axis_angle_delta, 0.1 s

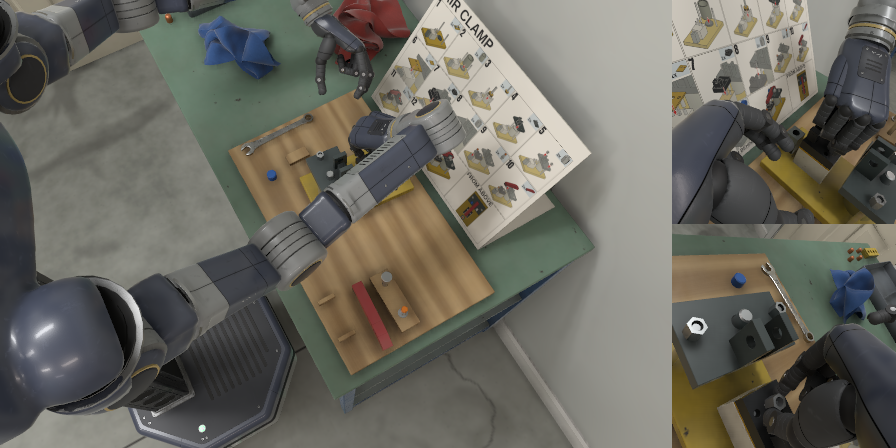R 553 14 106, 6 4 -100, -51 86 0, 3, tips 15 34 125, 16 60 126, 7 44 73, -10 41 66, -22 39 59. L 566 149 159, -46 -62 -64, -80 60 0, 53, tips 15 -13 125, 24 -81 126, 7 -81 126, -10 -40 66, -21 -39 59. Base. Camera 267 -411 1049, 16 33 -93, 88 -48 -2

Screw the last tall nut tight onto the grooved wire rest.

right position: 0.0 0.0 0.0; rotation: -0.14 -0.01 -0.99 0.2; gripper: 0.0; thumb: 0.0 0.6 0.0; index: 0.0 -0.2 -0.1; middle: 0.0 0.0 0.1; ring: 0.0 0.0 0.0; little: 0.0 0.0 0.1
left position: 0.0 0.0 0.0; gripper: 5.3; thumb: 0.0 0.0 0.0; index: 0.0 0.0 0.0; middle: 0.0 0.0 0.0; ring: 0.0 0.0 0.0; little: 0.0 0.0 0.0
base: 0.0 0.0 0.0
